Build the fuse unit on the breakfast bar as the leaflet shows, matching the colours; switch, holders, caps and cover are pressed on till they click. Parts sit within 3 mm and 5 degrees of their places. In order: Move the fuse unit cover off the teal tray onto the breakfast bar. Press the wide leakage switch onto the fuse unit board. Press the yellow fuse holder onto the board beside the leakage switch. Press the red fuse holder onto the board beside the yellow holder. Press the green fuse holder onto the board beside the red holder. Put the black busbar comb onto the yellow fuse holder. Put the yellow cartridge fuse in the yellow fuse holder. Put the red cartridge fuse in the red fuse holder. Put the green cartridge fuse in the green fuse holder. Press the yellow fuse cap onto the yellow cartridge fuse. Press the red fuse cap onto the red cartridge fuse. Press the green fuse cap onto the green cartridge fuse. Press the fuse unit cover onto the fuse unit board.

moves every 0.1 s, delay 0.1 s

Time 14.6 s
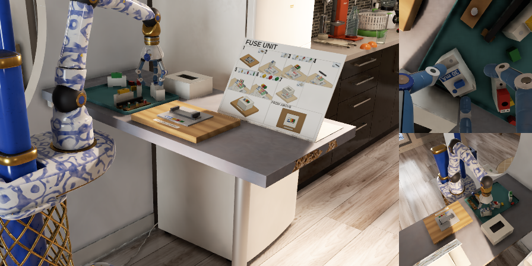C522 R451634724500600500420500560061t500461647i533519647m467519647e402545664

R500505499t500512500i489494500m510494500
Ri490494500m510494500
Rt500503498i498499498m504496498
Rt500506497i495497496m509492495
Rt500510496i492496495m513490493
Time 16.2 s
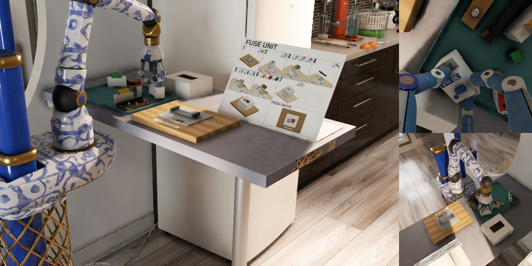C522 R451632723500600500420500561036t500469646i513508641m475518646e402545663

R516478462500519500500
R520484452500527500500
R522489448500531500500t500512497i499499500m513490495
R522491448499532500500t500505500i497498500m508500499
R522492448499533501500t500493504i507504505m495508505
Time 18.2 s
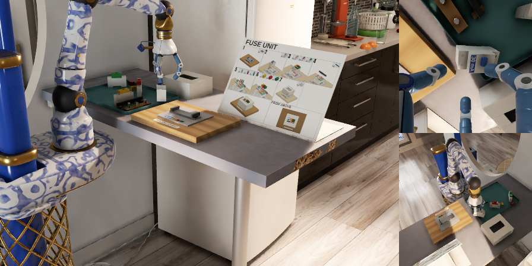C522 R464626711500600499539501592061t500462647i533519647m467519646e403544660

R500504506
hold
hold
hold
R500502503496500499500
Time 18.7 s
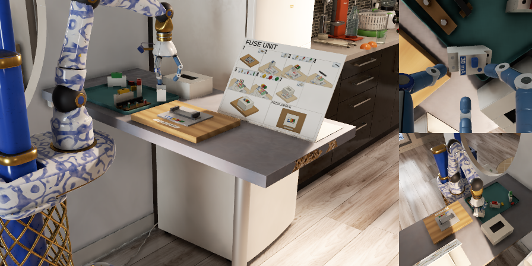C522 R464627713500600500542500591061t500462647i533519647m467519646e403545661

R499504506492500499500
R499507509488500498500
R499510509486499498500
R500513506490499499500
R500514503495500500500t500503500i497499500m502499500
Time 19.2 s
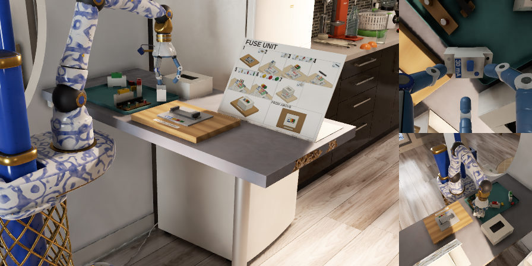C522 R464630716502598482542515590061t500462647i533519647m467519646e406548669

R500510500t500508500i493496500m507496500
R500507500t500512500i490494500m510494500
Rt500512500i490494500m510494500
Rt500502499i498498499m500499500
R500501500t500505497i493494496m503498498
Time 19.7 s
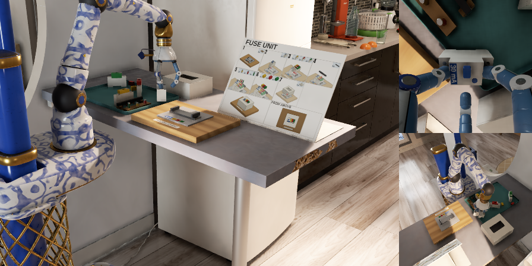C522 R464634716502598480542518589045t500469648i528518648m476514646e407549672

Rt500509496i488490494m507496496
Rt500511496i486490494m510495495
Rt500512497i487489495m508495497
R500499500
R500494500i490486496m502499500
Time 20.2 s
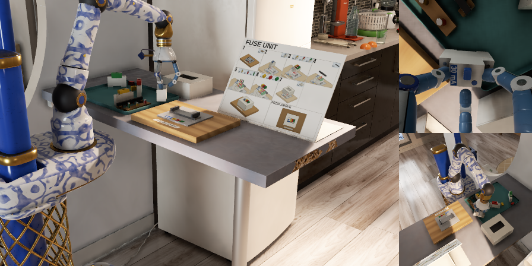C522 R464634716502598480542518589037t500469646i525519646m484509642e407549672

R501488499i490485495
R503480491501501500500
R507475480501505500500
R513476461503514500500
R518482446505523500500
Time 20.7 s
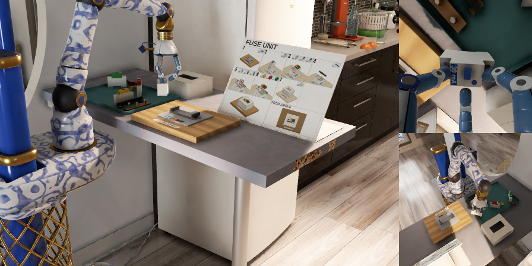C522 R466626710501598481547516587037t500469647i525519646m486508642e406548668

R520487437507528500500i491484495
R521489436507530499500
R520490436506530498500
R520492437506529498500
R519494442505526498500
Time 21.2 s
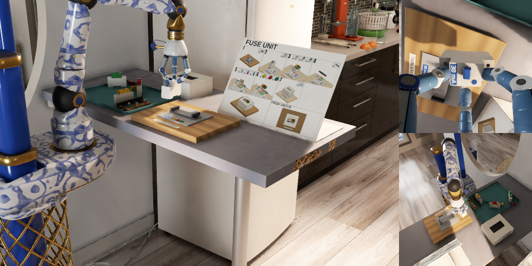C522 R478619674497600497587504549037t500469647i526518646m486508642e403543650

R516496450503521498500
R510501467501513498500
R505505483
R502504495
R500501499500500500500t500512496i491484495
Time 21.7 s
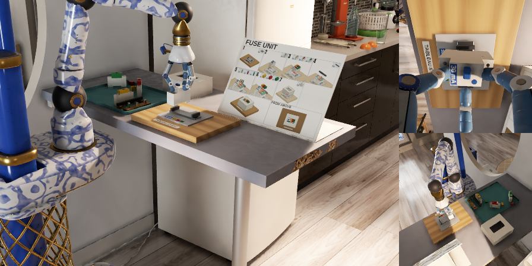C522 R483620659499600500595501530037t500469647i526518646m486508642e403542648

hold
hold
R501503500500499500500
R502506499500498500500
R502510498500497500500
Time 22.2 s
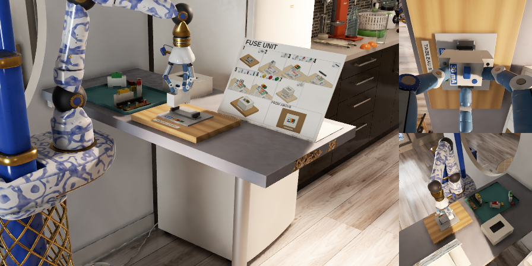C522 R483621658499600500595501531037t500469647i527517647m486508642e404543648

R501511499500497500500
R500510500
R500508500
hold
R500501500
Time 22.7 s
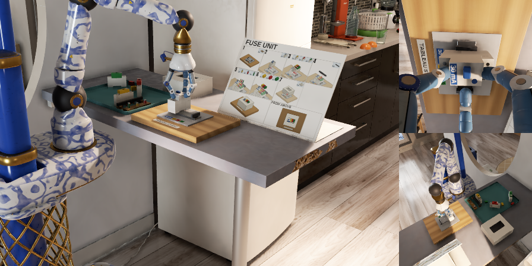C522 R483626658499600500594501534037t500469647i527517647m486508642e405543649

hold
hold
R500501499
R500503499501501500500
R500504499
R500504499i491484495
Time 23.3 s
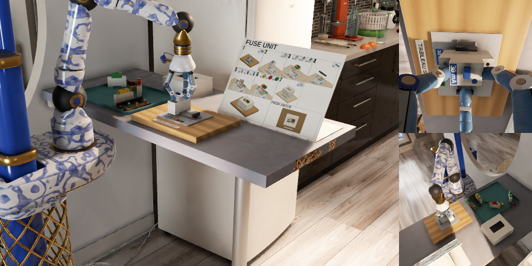C522 R483627658499600501594500533037t500469647i527517647m486508642e405543649

R500504500
R500505500
R500507500
R500508500
R500509500
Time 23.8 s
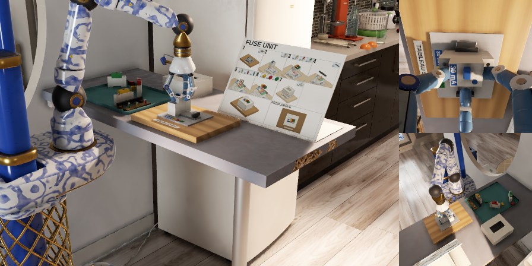C522 R483629658499600502594500533037t500469646i527517646m486508642e406543649

R500509500
R500508500i486490495
R500507500
R501503500
R501499500
R501497500
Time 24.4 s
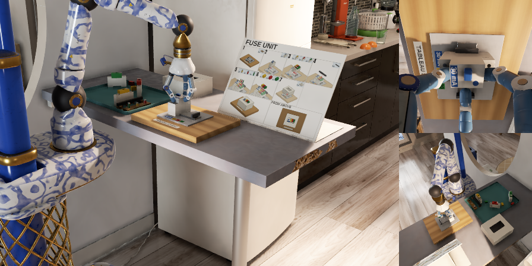C522 R483629658499600502594501533037t500470646i526519646m486508642e406543649

R501495500
R501495500
hold
hold
Rt500506498i493495498
Rt500501500i499500500
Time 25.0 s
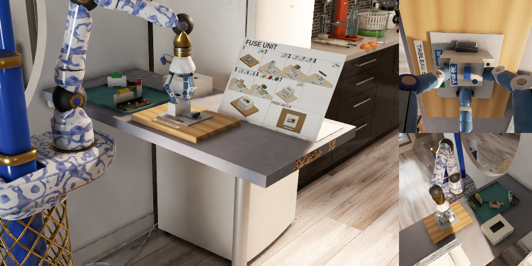C522 R483629658499600501594500533037t500469647i527518647m486508642e405543649

Rt500499500i501500500m499501500
Rt500499500i502501500m498501500
R500500500t500498499m497502500
Rt500498499i503501499m497502500
Rt500493500i506502500m488507503
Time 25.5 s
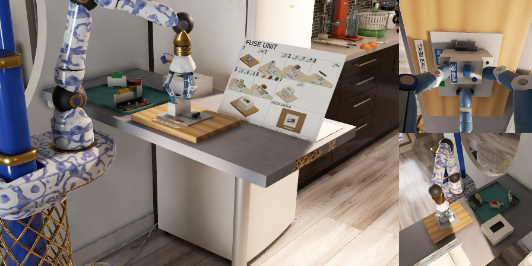C522 R484628658499600501594500533043t500466647i529520647m484510642e405543649

Rt500494500i505500500m486508504
Rt500497500i503499500m487507504
Rm492504502
R500496500t500499500i501500500m494503501
R500489500
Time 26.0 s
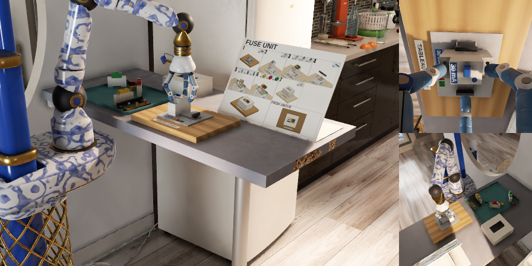C522 R483628658499600501594500533060t500461647i534520647m469518646e405543649

R494482504500499500500
R484476513500497500500
R470480524500491500500t500501500i499499500m501500500
R457490535500483500500m501500500
R450500541500477500500
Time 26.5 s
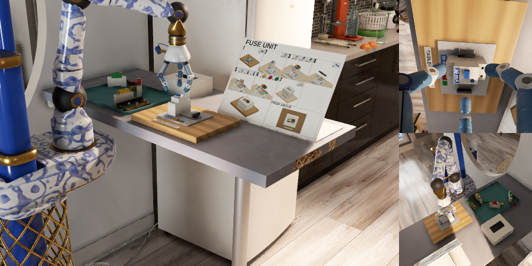C522 R474619665500600501591500541063t500460647i534520647m466520646e395541642

R447505542500474501500
R447507542500474501500
R447507542500474501500
R447508543500474500500
R447508543500474500500
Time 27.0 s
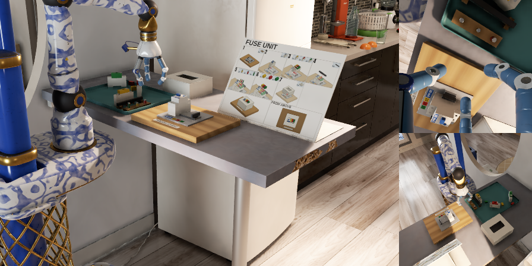C522 R449621685500600500567500574062t500461647i533519647m467520646e387541634

R450508540500475501500
R454507536500478501500
R464505529501485501500
R476503520501492501500
R487502511
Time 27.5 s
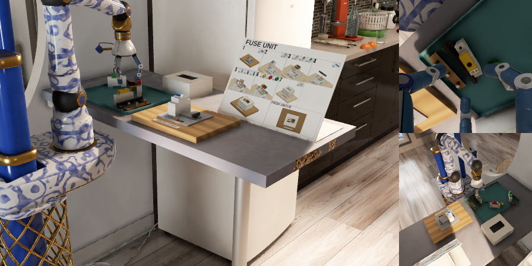C522 R425624705501600499533500594062t500461647i533519647m467520646e386541635

R495501505
hold
R500500500
hold
R500502500
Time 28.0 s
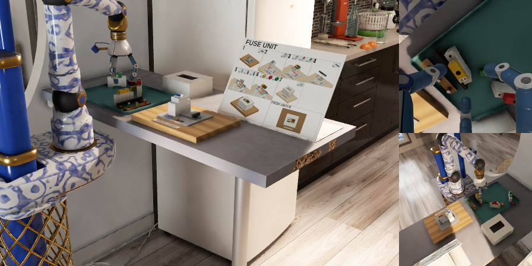C522 R421625708500600500530500595062t500461647i533519647m467520646e387541636

R499505500
R498511500
R498518501
R499520500
R500518500
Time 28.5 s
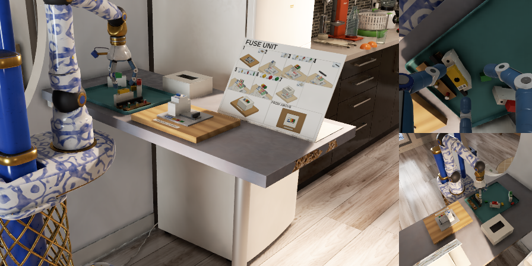C522 R421631708500600500530500595061t500461647i533519647m467520646e387541638

R500513500t500506500i495497500m504497500
R500508500t500511500i490494500m509494500
R500504500t500512500i489494500m510494500
R500502500i491495500m507496500
R500501500t500503498i498499498m504496498
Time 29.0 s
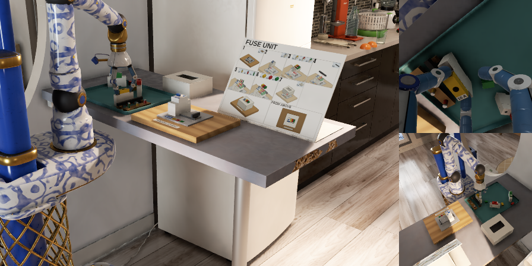C522 R421636708500600500531500595046t500468647i524514647m472518647e388541640

Rt500507497i495497497m509492496
Rt500510496i492495495m513489494
hold
Rt500512496i493496497m513488495
R500497500
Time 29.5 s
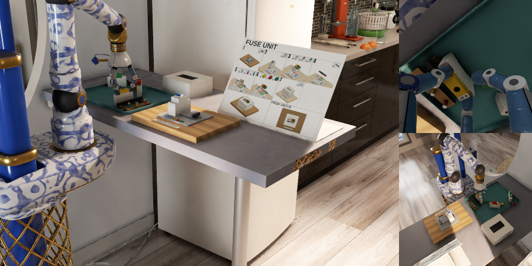C522 R421636708500600500531500595037t500469646i515508642m474519646e388541640

R500493500m511486495
R502484499500501500500
R506475496
R513472490500507500500m509485495
R521476483500517500500e499501487
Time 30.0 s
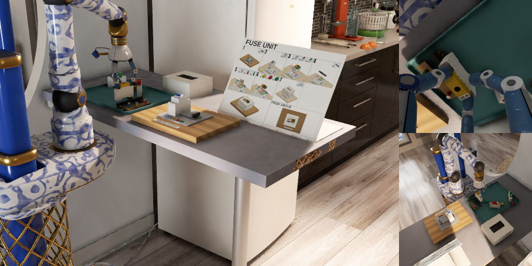C522 R423627706500600500534500594035t500469646i512507641m475519646e386541636

R525481480500526500500m508484495
R525486480500530500500
R524489481499532500500
R523491482499532500500
R523492482500532500500
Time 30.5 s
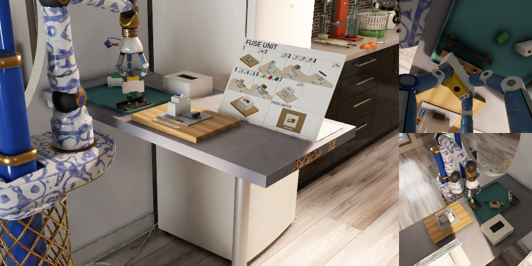C522 R436619695499600500578500563035t500469646i512507641m474518646e386541633

R523492481500531500500
R524491481499531500500
R524492481499531500500
R524492482500531499500m509484495
R523492481500532499500
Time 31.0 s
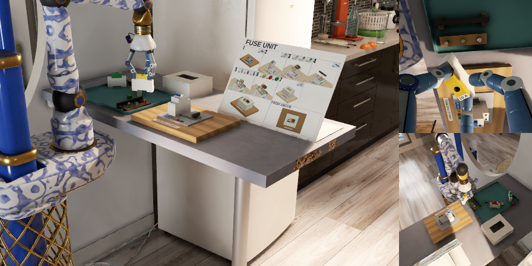C522 R448615686499600500599501516035t500469646i512507641m474518646e386541634

R523492481499532500500
R524492481499531500500
R524492481500531499500
R523492481500531499500
R523492481499531500500
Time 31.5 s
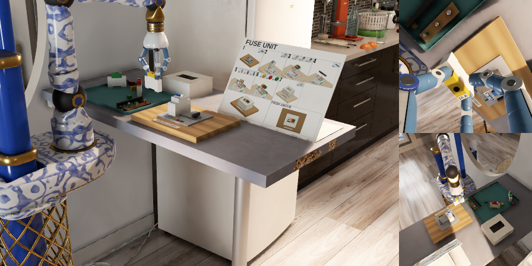C522 R460611676499600501591501459035t500469646i512507641m473518646e388541637

R524492482499531500500
R524493482500532500500i500500501m509484495
R524493481500532499500
R524493480500531499500
R524494481500531499500
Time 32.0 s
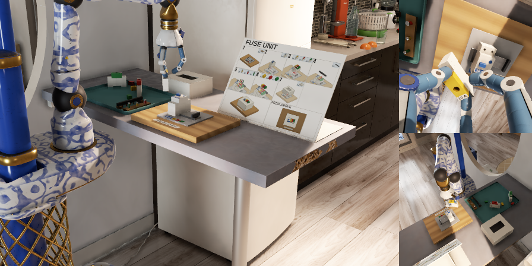C522 R474607665499600501549501413036t500469646i512507642m473517647e395541642

R524496481499531500500
R524498481499531500500
R524502481500532499500
R524509481500531499500
R519521484500525499500
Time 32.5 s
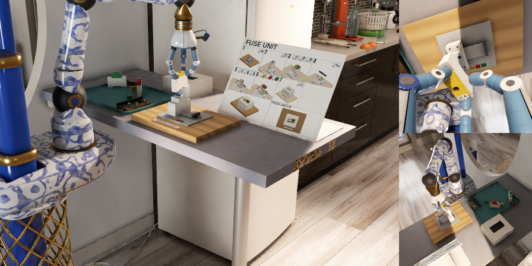C522 R487608655500600501493501400036t500469646i512507642m472517647e405543647

R510535492499515499500
R502536497499506500500
R499526500
R500515501500500499500
R499506501
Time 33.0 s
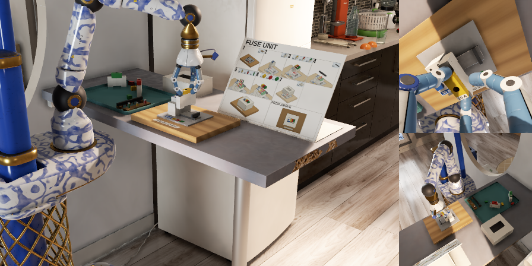C522 R490622652499600501478501402036t500469646i512507642m472517647e409544649

hold
hold
hold
R499503502
R497507503499499501500
R498509502
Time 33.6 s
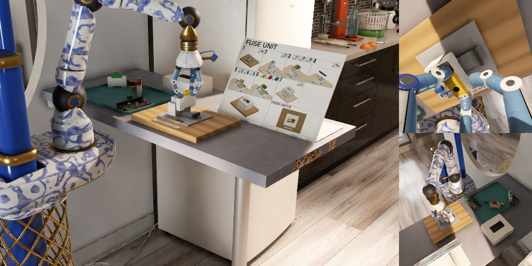C522 R489623653500600501479501402036t500469646i512507642m472517647e409544649

R499509501
R500506500
hold
hold
hold
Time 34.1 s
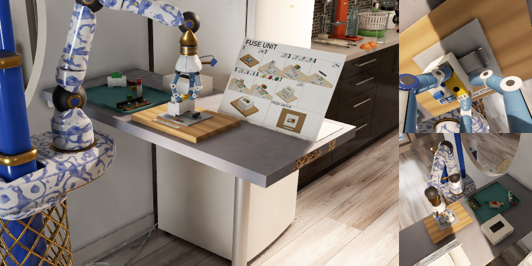C522 R489627653500600500479500402036t500469646i512507642m472517647e409544650

R500501500500501500500
R500503500500502500500
R500504499
R500504500
R500506500
R500508500
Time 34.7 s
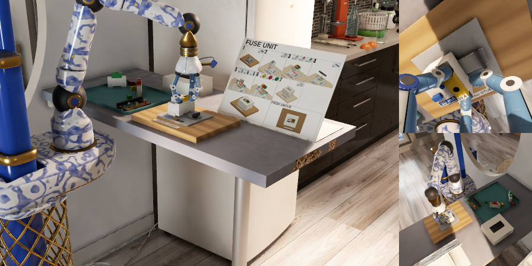C522 R489628653500600500478500403036t500469646i512507642m472517647e410544650

R500509500
R500509500
R500509500
R500509500
Rm514490495
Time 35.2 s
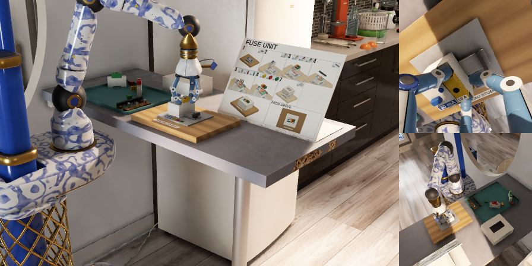C522 R489630653499600500478500403036t500469646i512507642m473517646e410544650

R500507500
R500504500
R500500500
R500497499
R500496499
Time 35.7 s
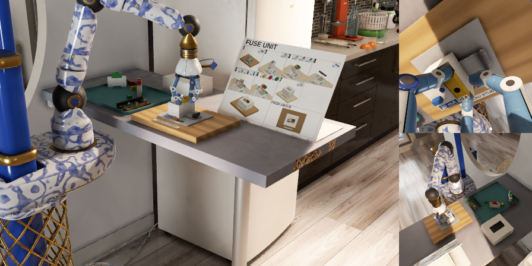C522 R489629654499600500477500403035t500470646i512507642m474519646e410544650

R500496499
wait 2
R499498500t500509497m510491496
Rt500503499m503497499
Rt500499500m499500500
Rt500499500i501501500m499501500
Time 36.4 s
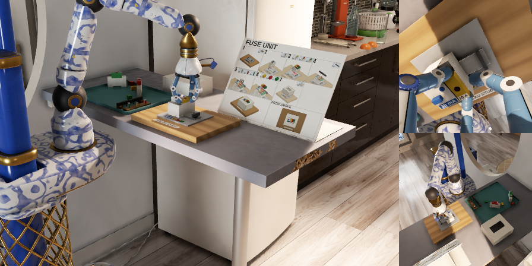C522 R489629653500600500477500403036t500469646i512507642m473519646e410544650

Rt500498500i502501500m498501500
Rt500498500i503502501m498501500
Rt500495500i508505502m495502500
Rt500493500i516509503m495501500
Rt500495500i516509503m496499500
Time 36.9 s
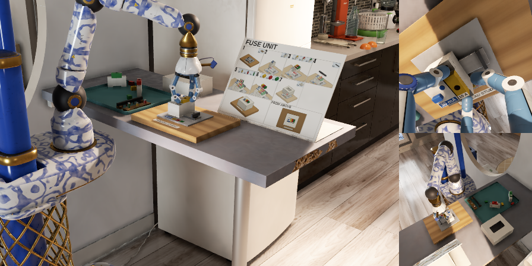C522 R489628653500600500478500403043t500465647i516509643m470521647e410544650

Rt500499500i513507502
R500499500t500499500i508505502m499499500
R500493500i505503501m499500500
R499486502500499500500
R493481511500495500500i502501500
